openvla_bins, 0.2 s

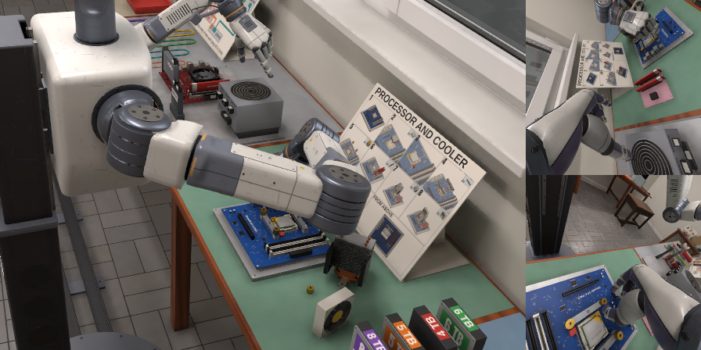R 4 55 1577, -8 83 56, -84 -35 40, 16, tips 15 25 124, 16 69 126, 6 43 74, -10 40 66, -22 39 60. L -18 -287 1785, 17 66 73, -68 -46 57, 65, tips 15 7 124, 15 -101 125, 6 -44 74, -10 -40 66, -21 -39 60. Camera 1008, 8 -82 -56

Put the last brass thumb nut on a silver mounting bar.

131 128 121 130 113 118 43 128 128 128 128 128 128 128 128 128 128 128 128 128 128 128 128 128 128 128 128 128 171 128 128 128 128 128 128 128 128 128 128 128 128 128 128 128
